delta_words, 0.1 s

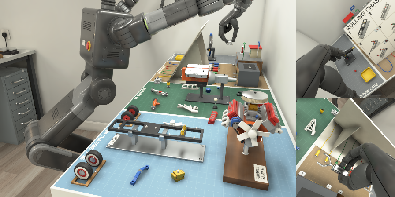R 382 197 1201, 21 98 1, -93 20 31, 13, tips 15 32 124, 24 61 125, 6 60 125, -10 42 56, -22 42 51. L 136 66 1678, 0 100 0, -91 0 42, 96, tips 15 12 123, 21 -106 124, 4 -106 125, -13 -107 122, -28 -104 102. Base. Camera 1181, -1 38 93, 100 2 0

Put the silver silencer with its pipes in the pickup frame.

R down 1 tipaway 0 close 13t502517494i499492497m500492497r500500500l500500500 L right 0 B500500499
